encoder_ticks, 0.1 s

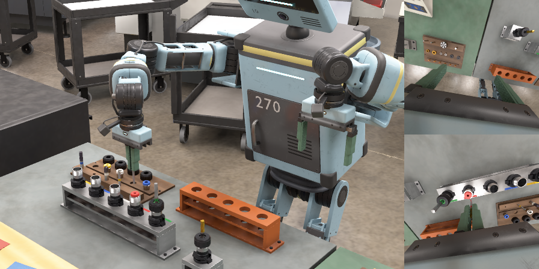R joints 110 27 -100 73 100 -87 45, 557 -181 230, -2 0 -100, 0 -100 0, 5. L joints 130 55 -96 90 -73 107 -143, 457 357 401, 0 0 -100, 0 -100 0, 110. Torso joints 505. Base. Camera 1644 998 1021, -70 -59 -40, -65 76 0
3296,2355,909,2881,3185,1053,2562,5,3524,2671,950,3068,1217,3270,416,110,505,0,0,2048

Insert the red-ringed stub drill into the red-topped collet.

3292,2332,912,2850,3182,1052,2555,0,3525,2671,950,3068,1218,3270,417,110,505,0,0,2048
